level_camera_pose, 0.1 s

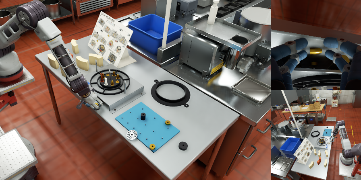R -217 996 1020, 18 93 33, -85 -2 53, 27, tips 18 -21 131, 18 21 130, -18 28 147, -18 -28 147. Base. Camera 1012, 2 65 76, 100 -3 0
R446749505518593533415498553027t500500500i500500500m500500500r500500500 B500500500

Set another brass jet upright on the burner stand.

R446751506518593533415498553027i500501500
